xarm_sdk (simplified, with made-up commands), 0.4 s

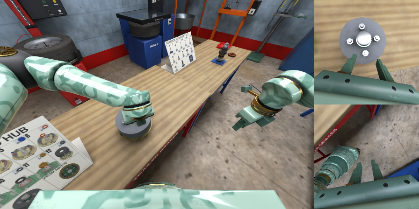R 344 -346 189, 0 0 -100, 36 -93 0, 27. L 389 83 176, 35 14 -93, 40 -92 1, 58. Base. Head 0 50. Camera 132 0 584, 64 0 -77, 0 -100 0
right.set_servo_cartesian([343.8, -345.6, 189.0, -180.0, 0.3, 21.2])
right.set_gripper_position(211)
left.set_servo_cartesian([389.0, 83.1, 175.7, 179.1, -21.9, 23.9])
left.set_gripper_position(445)
base.move(0.0, 0.0, 0.0)
head.move(-0.1, 50.0)

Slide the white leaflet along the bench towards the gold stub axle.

right.set_servo_cartesian([343.4, -346.0, 189.1, -180.0, 0.3, 21.2])
left.set_servo_cartesian([383.9, 106.9, 185.8, 176.5, -18.6, 30.8])
left.set_gripper_position(306)
